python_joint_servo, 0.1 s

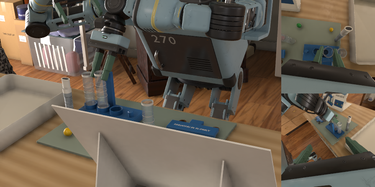R joints 81 65 -1 140 -70 82 13, 363 -213 258, 40 69 -60, 85 -52 -2, 110. L joints 132 9 -86 100 -111 89 80, 536 -48 143, 54 -9 -84, -18 -98 -1, 30. Torso joints 347. Camera 1549 676 657, -78 -46 -42, -48 88 -6
right.servo_j([1.406, 1.128, -0.016, 2.442, -1.217, 1.438, 0.230])
right.gripper.move(0.110)
left.servo_j([2.303, 0.166, -1.502, 1.745, -1.940, 1.545, 1.393])
left.gripper.move(0.030)
torso.move(0.347)

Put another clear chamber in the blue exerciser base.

right.servo_j([1.405, 1.129, -0.015, 2.442, -1.216, 1.438, 0.229])
left.servo_j([2.286, 0.169, -1.513, 1.754, -1.957, 1.534, 1.402])
left.gripper.move(0.000)
